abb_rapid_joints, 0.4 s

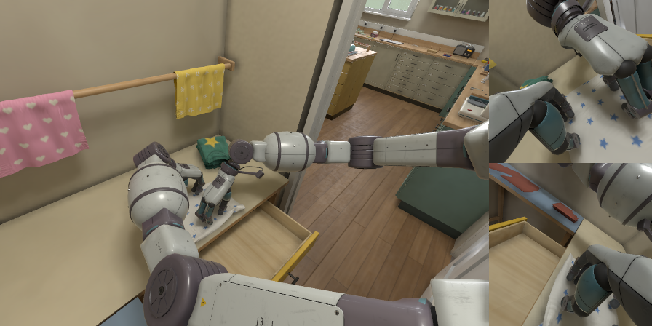R joints 52 31 -62 87 81 -61 -50, 621 -2 830, 0 3 -100, 2 100 3, 36, tips 22 30 153, 30 86 154, 5 87 155. L joints 58 14 -47 56 77 -73 -70, 761 -3 831, 0 -3 -100, 2 100 -3, 36, tips 21 -30 153, 30 -86 154, 6 -87 155. Torso joints 563. Base. Camera 225 414 1526, 46 -64 -61, -75 -65 12
T_ROB_R: MoveAbsJ [52.4,30.8,-62.0,87.3,80.5,-60.7,-49.5], vmax, fine, tool0;
T_ROB_R: g_MoveTo 36.3;
T_ROB_R: Set_thumb [21.6,29.8,153.5];
T_ROB_R: Set_index [29.9,86.1,154.4];
T_ROB_R: Set_middle [5.4,86.9,154.8];
T_ROB_L: MoveAbsJ [57.5,13.7,-47.5,55.9,77.3,-72.8,-69.9], vmax, fine, tool0;
T_ROB_L: g_MoveTo 36.5;
T_ROB_L: Set_thumb [21.4,-29.5,153.2];
T_ROB_L: Set_index [29.8,-86.2,154.3];
T_ROB_L: Set_middle [6.2,-86.7,154.8];
Set_torso [563.1];
Set_base [0.0,0.0,0.0];

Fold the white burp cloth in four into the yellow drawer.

T_ROB_R: MoveAbsJ [51.8,30.6,-62.1,86.4,80.6,-60.2,-50.7], vmax, fine, tool0;
T_ROB_R: g_MoveTo 36.7;
T_ROB_R: Set_thumb [21.4,29.2,153.4];
T_ROB_R: Set_index [29.9,86.6,154.3];
T_ROB_R: Set_middle [5.5,86.7,154.5];
T_ROB_L: MoveAbsJ [57.2,13.2,-47.4,54.4,77.2,-72.1,-70.8], vmax, fine, tool0;
T_ROB_L: Set_thumb [21.5,-29.4,153.2];
T_ROB_L: Set_index [29.7,-87.0,154.6];
T_ROB_L: Set_middle [6.2,-86.9,154.9];
